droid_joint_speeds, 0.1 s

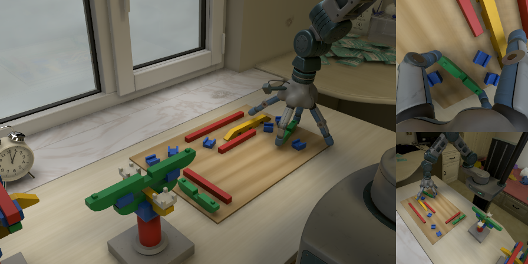R joints 83 -66 40 108 -4 28 59, 471 -265 31, 10 3 -99, 26 -96 0, 122, tips 0 -70 158, 119 0 142, 0 71 158, -119 0 143. Torso joints 591. Base. Camera -33 565 568, 63 -59 -51, -68 -73 1

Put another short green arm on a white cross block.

[-0.05, -0.13, -0.34, 0.19, 0.02, 0.14, 0.18, 0.33, 0.000, 0.000, 0.000, -0.025, 0.000, 0.012, 0.000, 0.000, 0.000, 0.025, 0.000, 0.022, 0.000, 0.000, 0.000, 0.00]
